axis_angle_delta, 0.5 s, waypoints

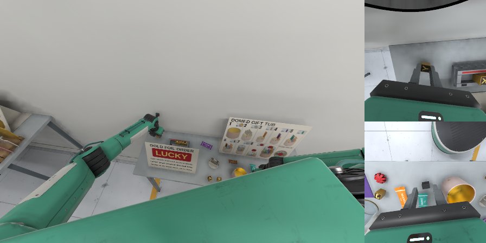R 229 -485 57, 0 0 -100, 21 98 0, 40. L 667 28 32, 12 -8 -99, -60 -80 0, 23. Base. Camera 128 -21 874, 59 -14 -80, -24 -97 0

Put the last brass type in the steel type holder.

right position: -0.1 0.0 0.1
left position: -1.9 -2.3 5.3; rotation: 0.01 -0.01 -1.00 18.7; gripper: 0.0
base: 0.0 0.0 0.0
